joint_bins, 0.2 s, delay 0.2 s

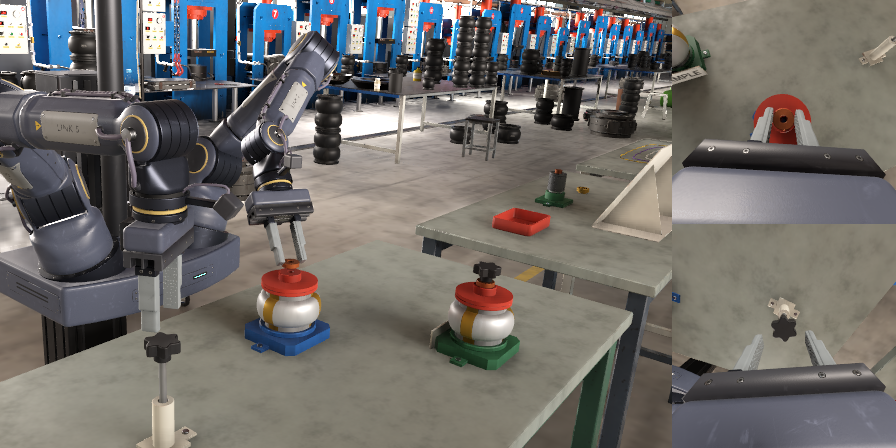R joints 31 46 49 53 -53 94 -24, 581 -372 198, 0 0 -100, 49 -87 0, 60. L joints 5 35 45 116 -89 39 -109, 484 -10 152, 57 -29 -77, -45 -90 0, 31. Torso joints 518. Base. Camera 1200 -877 554, -56 78 -29, 80 60 6

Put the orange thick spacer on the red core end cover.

132 130 126 136 128 119 131 139 127 131 125 129 122 128 133 43 128 128 128 128
